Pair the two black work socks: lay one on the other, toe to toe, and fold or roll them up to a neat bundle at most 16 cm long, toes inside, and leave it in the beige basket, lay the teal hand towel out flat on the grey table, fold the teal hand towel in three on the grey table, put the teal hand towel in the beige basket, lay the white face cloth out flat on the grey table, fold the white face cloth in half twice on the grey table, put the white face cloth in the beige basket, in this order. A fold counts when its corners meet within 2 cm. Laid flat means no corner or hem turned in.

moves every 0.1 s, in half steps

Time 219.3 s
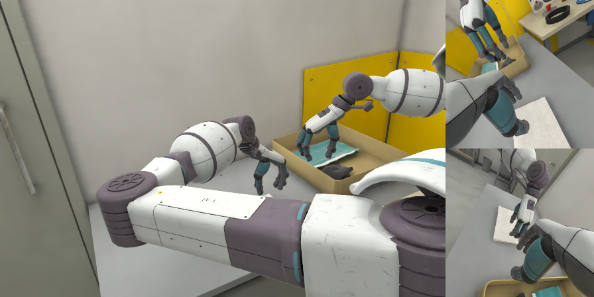C526 R572632495499600500400500496045t522525653i530591655m506591655e706594469 L530655481492600496412491453056t521480653i530404654m506404654e451591377

R507496508498486499500 L531502524499518502500
R504498502500494500500 L515500510500508500500
hold
hold
hold
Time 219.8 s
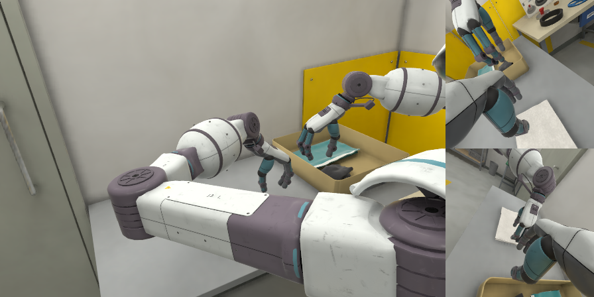C526 R573631496499600500400500492045t522525653i530591655m506591655e705595469 L533655483492600496410491458056t521480653i530404654m506404654e454592382

L500520500
L500540500
L499558497
L499562497e504524500
L501562498
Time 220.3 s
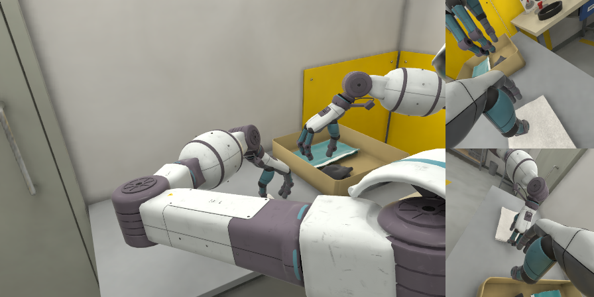C526 R573631496500600500400500492045t522525653i530591655m506591655e705595469 L533667483492600495410491458056t521480653i530404654m506404654e455597382

L500550500
L500536500
L500526500
hold
L500508500
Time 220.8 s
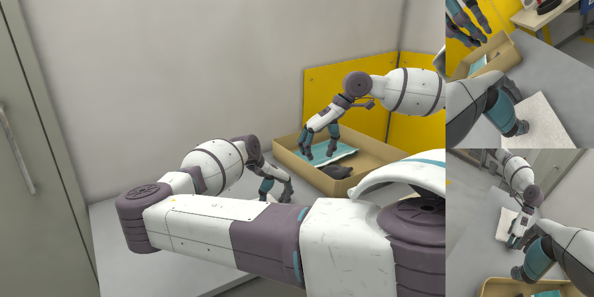C526 R573631496500600500400500492045t522525653i530591655m506591655e705595469 L533673483492600496410491458056t521480653i530404654m506404654e456601382

L500506500499500502500
hold
R499500502
L498506499t500495500i500503500m500503500
L496508498t500494500i500504500m500505500
L493508496498500504500t500494500
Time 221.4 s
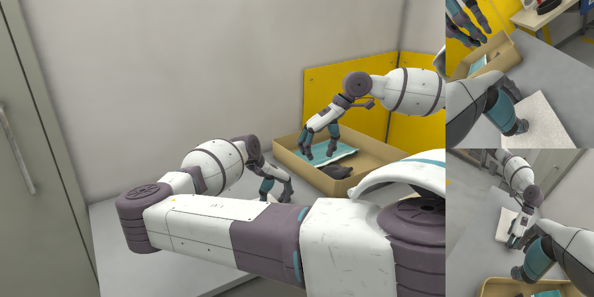C526 R573631496500600500400500492045t522525653i530591655m506591655e705595469 L533673483492600496410491458050t521477653i530405654m506407654e456601382

L491508496t500495500m500505500
L491508496t500496500i500504500m500505500
L493508496t500497500m500505500
L493508496498500504500t500497500i500504500m500505500
L491508496t500497500i500504500m500505500
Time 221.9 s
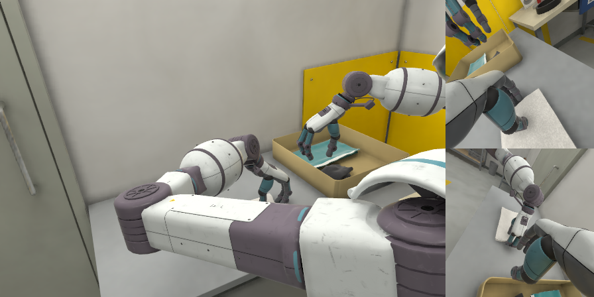C526 R573631496500600500400500492045t522525653i530591655m506591655e705595469 L532673482491599495410490458040t521471653i530408654m506414654e455600381

L491508496t500497500m500505500
L491508496498500504500t500497500i500504500m500505500
L491508496t500496500m500505500
L491508496497500505500i500504500m500505500
L491508496t500496500m500505500
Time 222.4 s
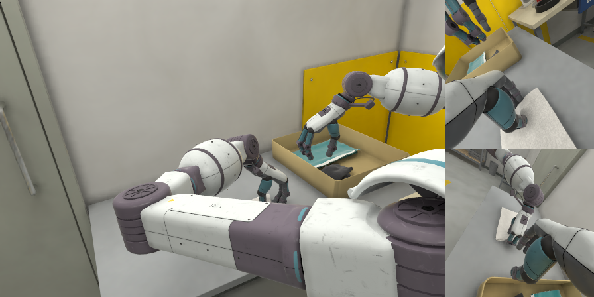C526 R573631496500600500400500492045t522525653i530591655m506591655e705595469 L530673482489599495410488458030t522467653i529411654m506421655e455600381

L491508496t500496500i500504501m500506500
L491510496t500496500m500506500
L491510496498500504500t500496500i500504500m500506499
L489510495t500496500i500506500m500506500
L488512497t500496500i500507500m500506500
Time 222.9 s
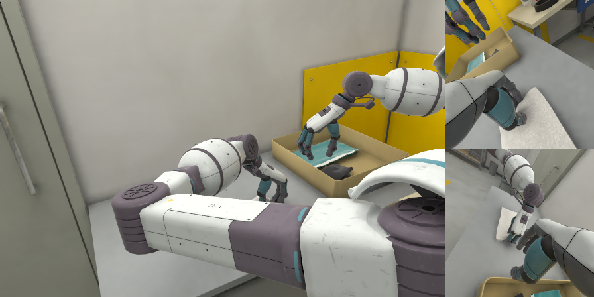C526 R573631496499600500400499492045t522525653i530591655m506591655e705595469 L529673481489599494410487458019t522462653i529416655m506428655e454600380

L488510497500500504500t500496500m500505500
Lt499496500i500506500m500507499
L489510495497500505500t499496500i500506500m500507499e499490502
L489510495t500495500i500506500
Lt500494500i500506500m500507499
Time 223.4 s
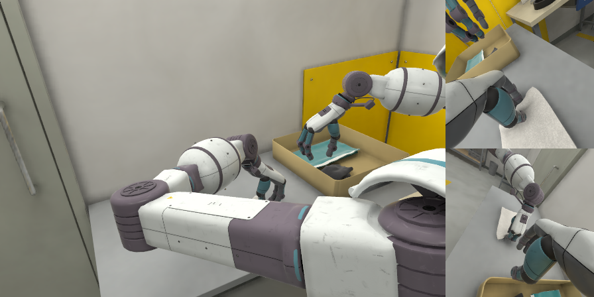C526 R573631496499600500400500492045t522525653i530591655m506591655e705595469 L527673480487599494410485458009t521459654i529424655m506434656e454598380

L495510497t500498500i500506500m500502499
Lt500499499i500507499
Li500507499
L495504497i500507499
L493490496
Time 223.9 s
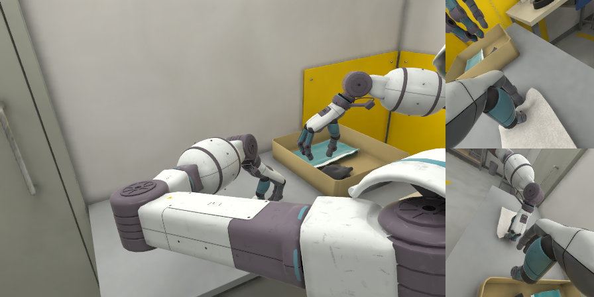C526 R573631496500600500400500492045t522525653i530591655m506591655e705595469 L527673480486599493410484459007t521460654i529431655m506435655e454598380

L493478496i500507499
L494470499i500507499
L496474498
Lt500490498i500505498m500503499
Lt502477493i500513494m500507496
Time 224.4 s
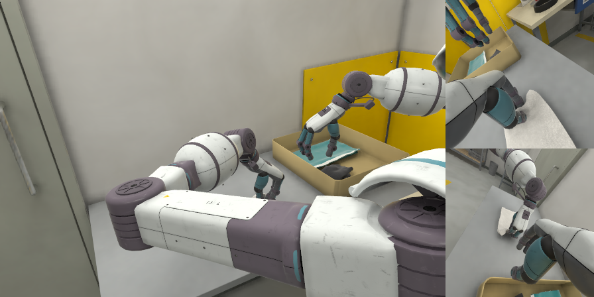C526 R573631496500600500400500492045t522525653i530591655m506591655e705595469 L526668479486599493410484458004t522460654i530435655m506436655e453596379

Lt503465487i499520490m501511494
Lt504464485i499523489m501512494
hold
hold
Lt504465486i499523490
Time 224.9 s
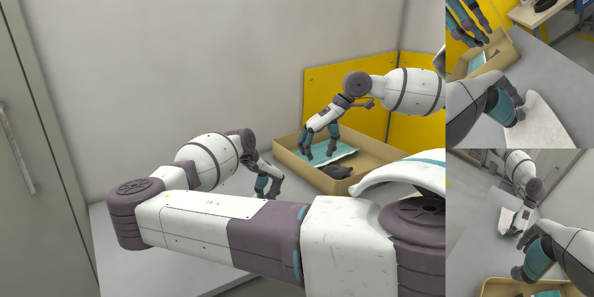C526 R573631496500600500400500492045t522525653i530591655m506591655e705595469 L526668479486599493410484458000t521456653i528435654m505438654e453596379

hold
Lm502511494
Lt504464485i498524489m502512494
hold
hold
hold
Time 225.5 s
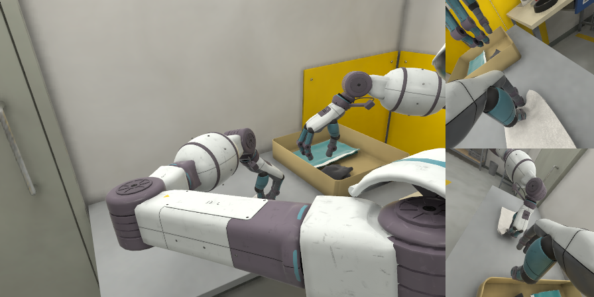C526 R573631496500600500400500492045t522525653i530591655m506591655e705595469 L526668480486599493410484458000t522457654i531437655m508438654e453596379

R498500499500498500500 L493490496504500493500
R495500497 L486478493507500486500
R491500496500496500500 L474466489511500477500e475508447
R487500494500494500500 L469458485514500471500e471512437
R486502493500494500500e485496508 L463454484516500468500e471520428
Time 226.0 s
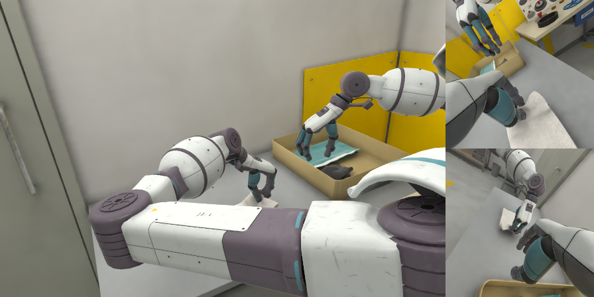C526 R571631495499600500401499488045t522525653i530591655m506591655e703595470 L522660478503600502409503458000t522456654i531436655m508438655e448597370

R482502491501494498500 L459454480515500465500e473526427
R472502489500490500500 L445450475515500465500e476524421
R460506482500486500500 L431452468514500467500e478524418
R447510476500486500500 L419464465516500468500e481528415
R440514473500484500500 L412482461515500465500e487534418
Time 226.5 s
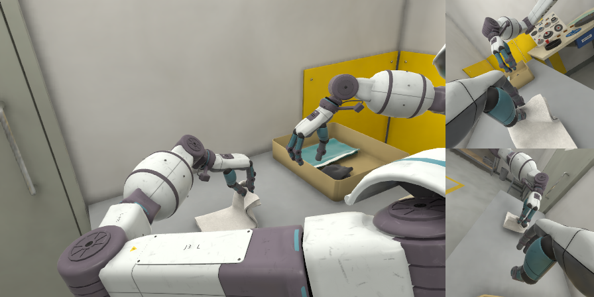C526 R561633491500600500402500479045t522525653i530591655m506591655e696596473 L507649471530594515415534460000t522456653i531436655m508438655e442603350

R434518475500484500500 L412504461514502467500e494540426
R435520477500486500500 L417524464513502469500e500542440
R445520480500488500500 L433544469510500476500
R460516487500492500500 L447550476506500483500
R474512489500494500500 L464550482504500491500
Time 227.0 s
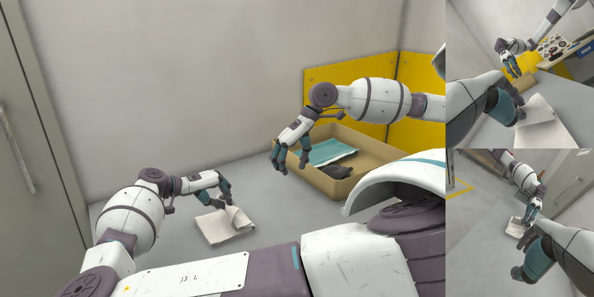C526 R548637486500600500405500469045t522525653i530591655m506591655e681599477 L491655464549584523424554464000t522456653i531436655m508438655e442613336

R483508494500496500500 L473550487503500495500
R487506496 L478546489502500496500
R487506496500498500500 L479540492e504514500
L487524494501500498500e502504501
R496502498 L494510499
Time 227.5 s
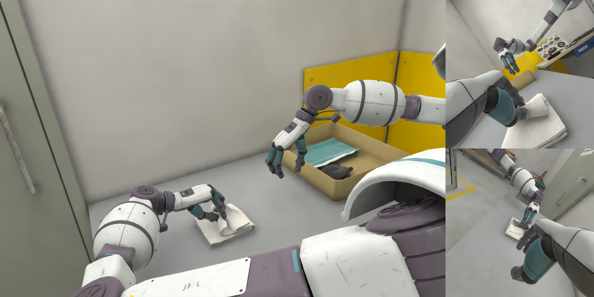C526 R545638485500600500406500466045t522525653i530591655m506591655e677600478 L486665462552582524426557466000t522456653i531436655m508438655e443617334

hold
hold
hold
hold
R483508489499496502500t500497500i500503500m500503500 L497500501496502498500
R465516476499494502500t500496500i500504500m500504500 L496498503494506495500
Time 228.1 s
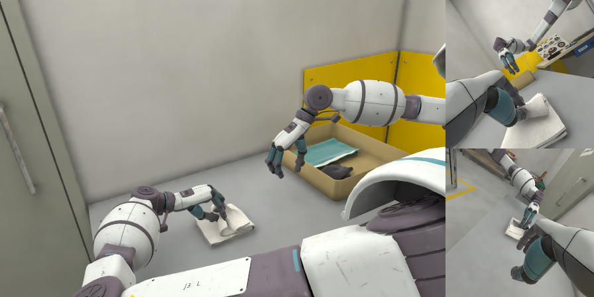C526 R544639484500600500406500466046t521525653i530591655m506591655e677601478 L486665462552582524426557465000t522456653i531436655m508438655e443617335

R442526460499492502500 L493500505493508492500
R429528454498490504500e437518507 L490502506491508491500
R419532447498488504500e430520506 L490502506489510490500
R419532447500488504500e428522502 L492500507489512490500
R418532444500488504500e425526499 L492500507489512490500
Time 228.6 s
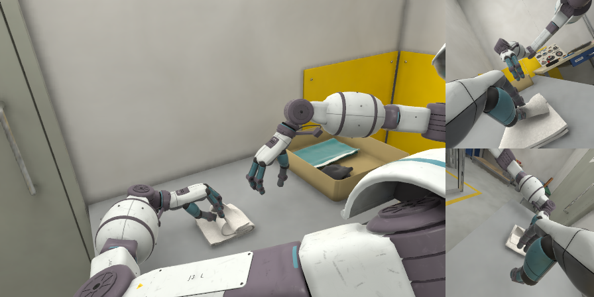C526 R528645474498600499409498458053t521521653i530595655m506595655e660606479 L484665462559579514427560466000t522456653i531436655m508438655e446619343

R420532445497488505500e425526494 L492500507489510490500e516516541
R420534445497490505500 L492502507489510490500e520520541
R423532449498490504500 L491502505489510490500e520520541
R434526457500490504500 L493500505491510491500e519516538
R451520467500492504500 L496502505494508495500e516516530
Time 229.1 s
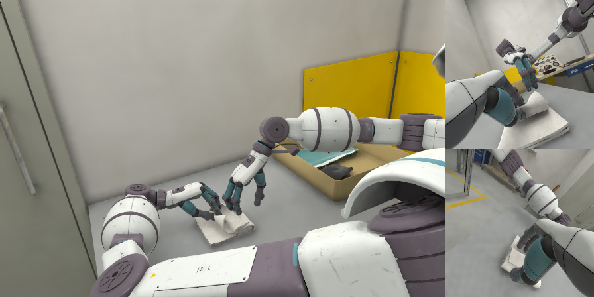C526 R506654460495600497414494449053t521521653i530595655m506595655e641612478 L482665464567574500430564468000t522456653i531436655m508438655e450623354

R475510483
L502498501498502499500
L501498498
hold
hold
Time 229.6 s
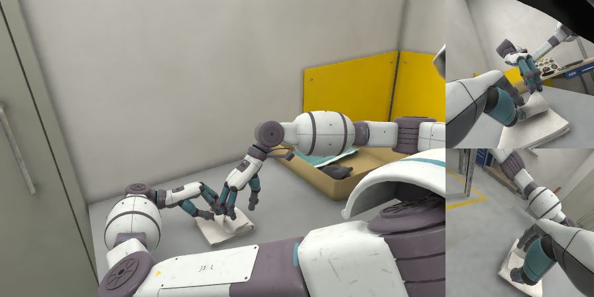C526 R503656458494600497415493447053t521521653i530595655m506595655e638613477 L482665464568573498430564468000t522456653i531436655m508438655e452625356

hold
R498512499502500496500t500505500i500495500m500496500
R498522499504498493500t500506500i500494500m500495500
R498530499504498491500i500494500m500495500
R497528501506498492500t500501500i500498500m500499500
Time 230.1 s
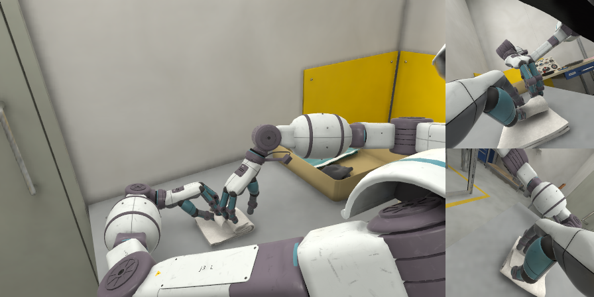C526 R503660458498600499416498446042t522527653i530589655m506590655e636613477 L482665464568573498430564468000t522456653i531436655m508438655e452625356

R497530501505498494500t500506499i500495499m500498499
R498528499503498495500t500499500i500499500m500498500
R500528500t500501500i500497500m500499500
R500526500t500506499i500494499m500497500
R498518499t500502500i500497500m500498500
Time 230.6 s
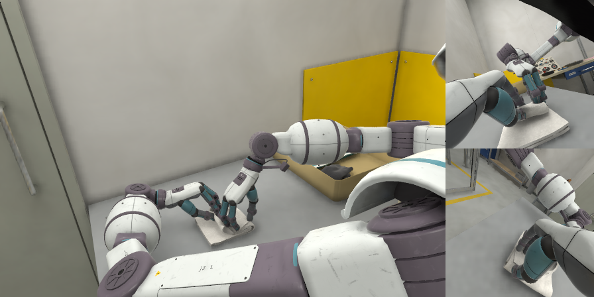C526 R503667458502600500416502446034t522531652i530584654m506587654e634615476 L482665464568573498430564468000t522456653i531436655m508438655e452625356

R497508496t500503500i500495500m500495500
R495502496t500501501
R495502496i500495500m500496500
R495500497t500503500i500495500m500496500
R496500498t500505500i500495500m500496500
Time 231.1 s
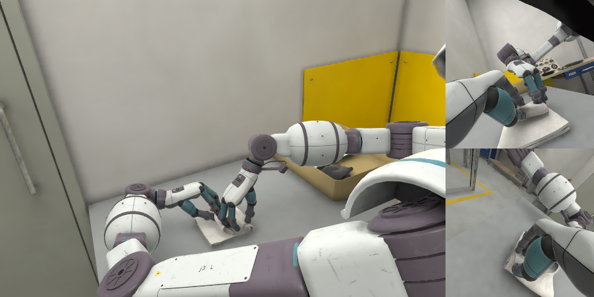C526 R501667457501600501416502446026t522532653i530578655m506581654e633616475 L482665464568573498430564468000t522456653i531436655m508438655e452625356

R496500498i500495500m500496501
R495502497t500504500i500494500m500496500
R495502497t500505500i500494500m500495500
R495502497i500494500m500495500
R496502498t500505500i500493499m500496500
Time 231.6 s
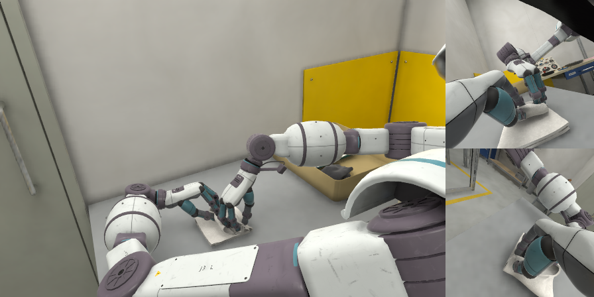C526 R500667456502600501416502446014t522538653i530571655m506575654e632616475 L482665464568573498430564468000t522456653i531436655m508438655e452625356

R496502498t499505500i500493499m500495500
R496502498t500506500i500493500m500495500
R495500496t500507499i500494499m500495500
R495500496t500503499i500492499m500495500
R495502497m500494500
